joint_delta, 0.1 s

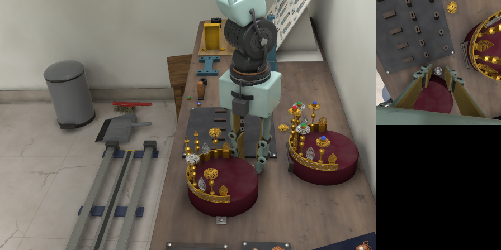R joints -30 54 108 0 18 -34, 668 370 29, 0 0 -100, 90 -43 0, 42. Torso joints 229. Camera 657 -476 730, -13 81 -57, 99 11 -8

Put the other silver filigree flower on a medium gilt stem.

R500504500500495500501
